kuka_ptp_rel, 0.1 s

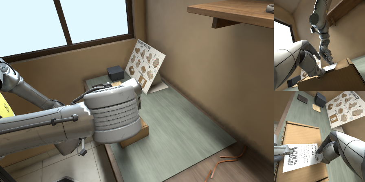R joints 92 39 -105 103 75 -34 31, 625 0 97, -9 -15 -98, 49 86 -17, 0, tips 17 39 133, 20 52 134, 7 47 74, -11 44 66. L joints 22 13 -69 122 105 96 -107, 516 -8 122, 88 15 -46, -42 -23 -88, 25, tips 13 -18 134, 17 -72 135, 7 -47 80, -11 -44 71. Torso joints 727. Base. Camera 417 -584 690, 31 76 -58, 91 -42 -6

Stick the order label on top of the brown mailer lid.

L: PTP_REL {A1 -0.38, A2 -0.15, A3 -0.58, A4 0.65, A5 -0.72, A6 0.38, A7 -0.60}
L: GRIP(26.9)
L: SET_thumb({thumb_x 0.8, thumb_y -1.6, thumb_z 0.0})
